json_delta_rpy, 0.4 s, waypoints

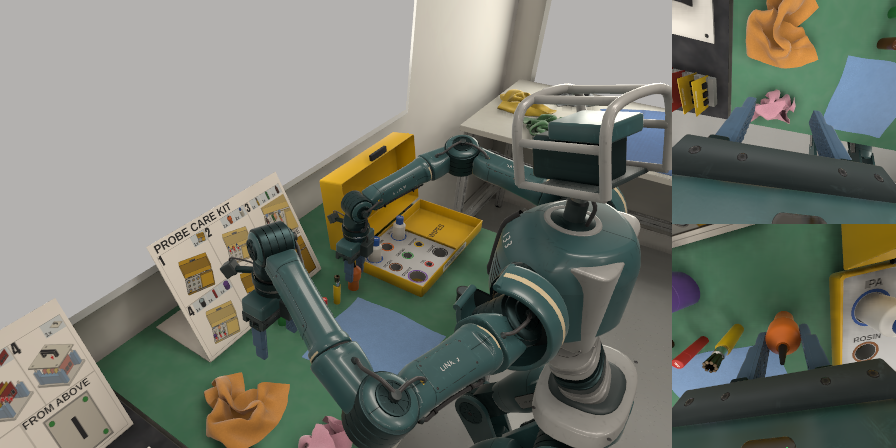R 506 8 855, 2 -2 -100, 2 -100 2, 39. L 380 441 1048, 1 1 -100, 0 -100 -1, 69. Base. Camera -109 932 1753, 49 -67 -56, -81 -59 0

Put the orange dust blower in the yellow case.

{"right": {"position": {"x": -0.4, "y": -0.3, "z": 17.6}, "rotation": {"roll": -0.1, "pitch": 0.3, "yaw": 0.0}, "grip": 0.33}, "left": {"position": {"x": 0.0, "y": -0.5, "z": 0.1}, "rotation": {"roll": -0.4, "pitch": 0.6, "yaw": -0.3}}, "base": {"forward": -0.6, "left": -0.1, "turn_left": 0.0}}
